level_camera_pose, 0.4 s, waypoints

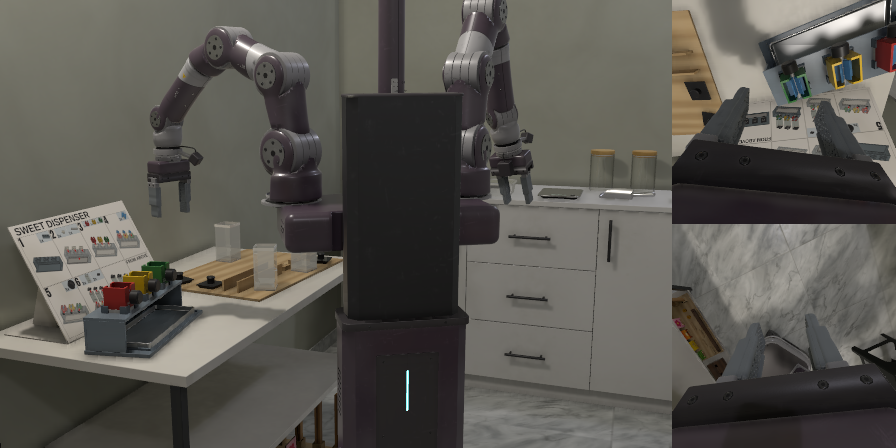R 462 301 1911, 25 95 17, 80 -11 -59, 48. L -410 310 1839, -1 100 1, -65 0 -76, 75. Base. Camera 592, 0 19 98, 100 1 0
R615575728525595517580489441048 L397577710499600501435500424075 B500500500

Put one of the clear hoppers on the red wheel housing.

R615575729525595517580489441048 L398578710499600501435500424075 B553482482
